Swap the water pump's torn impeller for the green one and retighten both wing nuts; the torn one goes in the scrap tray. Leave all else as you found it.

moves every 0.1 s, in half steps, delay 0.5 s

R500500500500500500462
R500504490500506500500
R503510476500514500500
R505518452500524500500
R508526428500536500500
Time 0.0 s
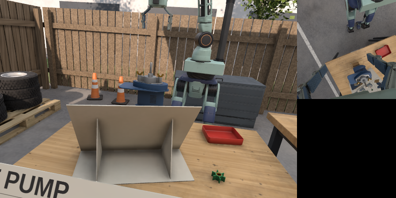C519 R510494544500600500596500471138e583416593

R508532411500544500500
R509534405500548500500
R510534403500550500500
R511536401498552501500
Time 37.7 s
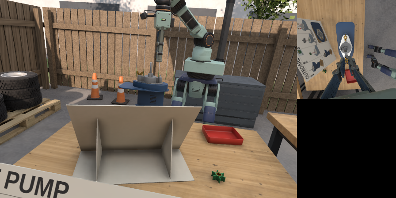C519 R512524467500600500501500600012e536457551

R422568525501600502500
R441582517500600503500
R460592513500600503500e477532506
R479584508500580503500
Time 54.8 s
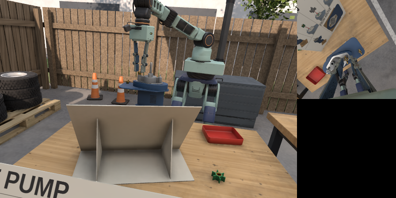C519 R492538469500600500417500556025e527475550

R498500501499622498500
R500500500500620500500
R501500502500618500500
R502500499500620500500e505494497
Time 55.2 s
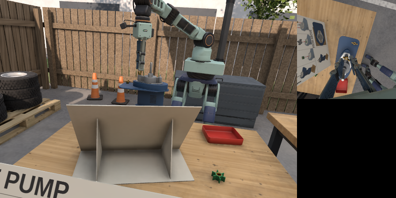C519 R492536469500600500478500598025e529472549

R500498500500622500500
R500500500500622500500
R500500500500620500500
R501500502500620500500e505492497
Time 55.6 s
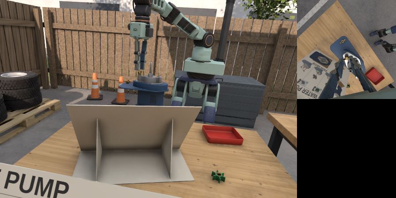C519 R493536469500600500570500571025e530470548

R500500500500618500500
R498502501500620500500
R500500500499620498500
R500500500499620498500e505494497
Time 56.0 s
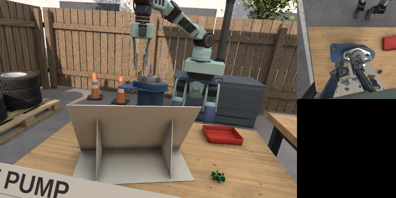C519 R493536469500600500599500488025e532468547

R500500500500620500500
R500500500500618500500
R500500500500620500500
R500500500500620500500e507494495
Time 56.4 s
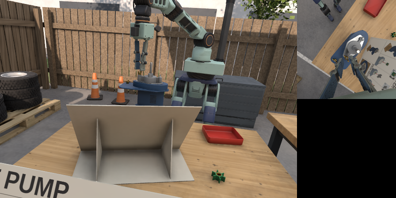C519 R492536469500600500562500422025e533467547

R500500500500620500500
R500500500500620500500
R500500500500620500500
R500500500502616499500e508498494
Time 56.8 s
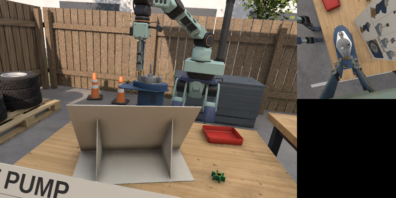C519 R493536469500600500467500406025e536464546

R500502500502606499500
R500508500501590502500
R500518500501568502500
R501528502500542500500
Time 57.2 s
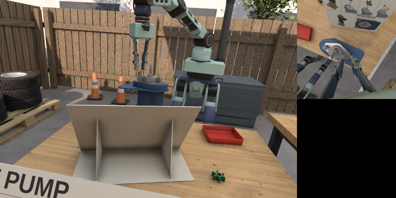C519 R493536469500600500410500457025e537463545

R500524500500522500500
hold
hold
hold
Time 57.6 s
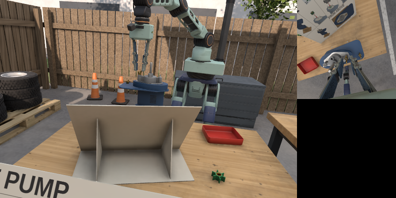C519 R492537469500600500404500529025e539462543

R498502501500500500475
hold
hold
hold
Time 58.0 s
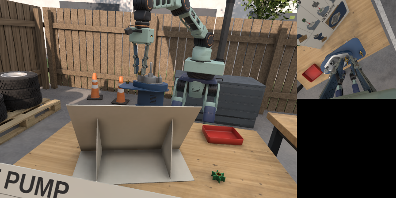C519 R493541469500600500410500543025e542462541

hold
hold
R500500500500496500500
R500498500500460500500
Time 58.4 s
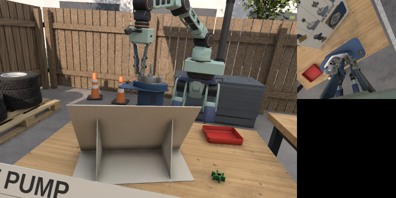C519 R493541469500600500410500543012e542462541

R500498500500412500500
R500498500500386500500
R500498500499382498500
R500498500499380498500
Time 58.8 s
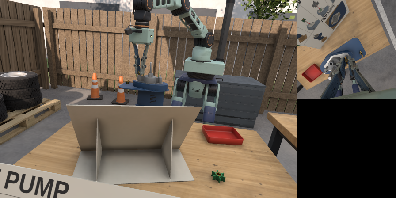C519 R493541469500600500409500542012e542462541

R500498500499382498500
R500498500500380500500e484510512
R500498500500380500500
R500498500499380498500
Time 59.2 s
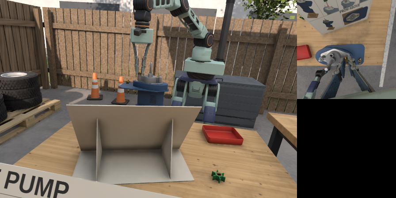C519 R493541469500600500405500467012e540462542

R500498500499380498500
R500498500499380498500
R500498500500380500500
R500498500500378500500e486512508
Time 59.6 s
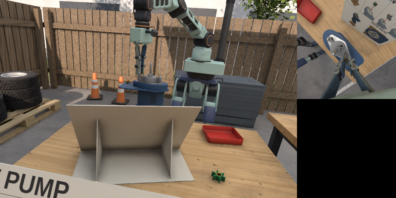C519 R493541469499600501466500406012e537464544

R500498500499380498500
R500498500499380498500
R500498500500380500500
R500498500500380500500
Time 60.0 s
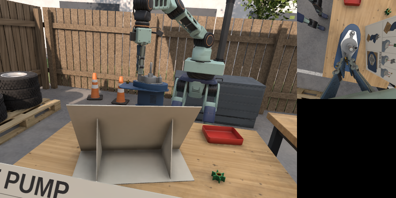C519 R493541469500600500552500414012e535465546

R500498500500380500500e487514506
R500498500500382500500
R500498500499380498500
R500498500499380498500
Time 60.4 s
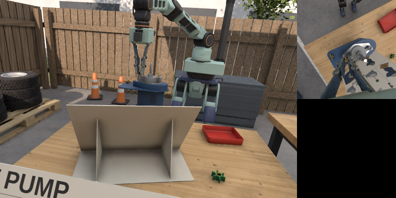C519 R493541469500600500597500476012e533467547

R500498500500380500500
R500498500500380500500e491512504
R500498500500378500500
R500496500499380498500
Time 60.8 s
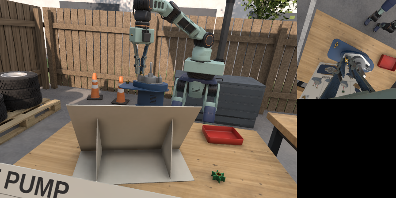C519 R493541469500600500572500570012e530470548

R499496498499382498500
R499496498500384500500e495512503
R500496500498388501500
R499496498497418500500e490514507
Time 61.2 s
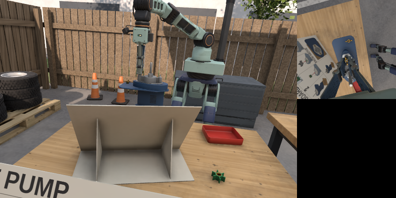C519 R493541469500600501490499599012e529472549

R499496498498462501500
hold
hold
R499496498499500498513
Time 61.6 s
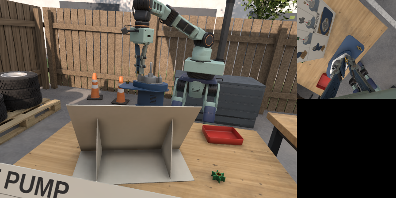C519 R493541469500600501424500565012e528474549

hold
hold
hold
R500498500500504500500
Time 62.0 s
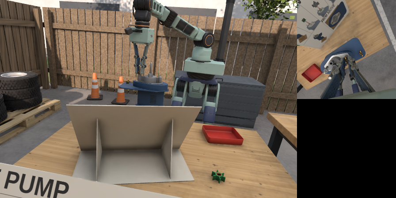C519 R493541469500600501410500543012e527476550

R501486502501518502500
R501476502501536502500
R502476499500562500500
R500486500500584500500e505494497
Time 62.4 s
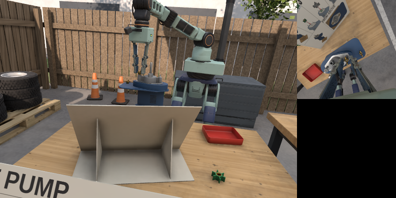C519 R492540469501600500409500542025e527476549

R500496500500602500500
R500500500500614500500
R500498500500620500500
R500498500500622500500e504492499
